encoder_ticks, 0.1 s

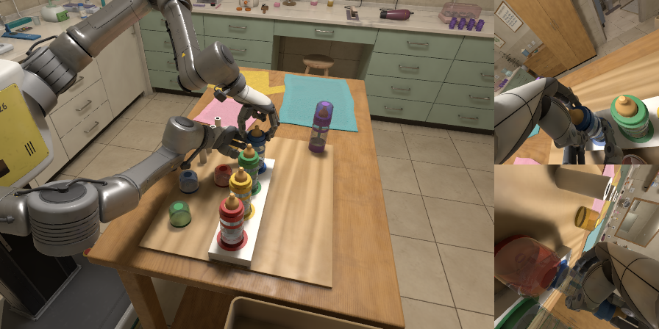R joints 88 6 -89 82 16 -44 4, 654 328 939, 92 11 -39, -19 96 -19, 49, tips 13 16 134, 24 82 135, 7 80 136, -12 77 131. L joints 119 74 -124 119 68 -60 99, 663 330 1010, -1 0 -100, -90 -43 0, 47, tips 13 -16 134, 25 -80 135, 7 -79 135, -11 -47 60. Torso joints 626. Base. Camera 858 -357 1499, -24 73 -64, 94 33 2
3051,2112,1030,2984,2226,1544,2091,49,13,16,134,24,82,135,7,80,136,-12,77,131,3403,2895,641,3401,2820,1360,3174,47,13,-16,134,25,-80,135,7,-79,135,-11,-47,60,626,0,0,2048

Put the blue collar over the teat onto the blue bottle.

3052,2112,1029,2984,2228,1544,2089,34,14,41,129,24,68,133,7,71,134,-11,74,130,3382,2959,650,3389,2843,1553,2842,32,15,-37,131,24,-71,133,6,-67,131,-11,-47,60,626,0,0,2048
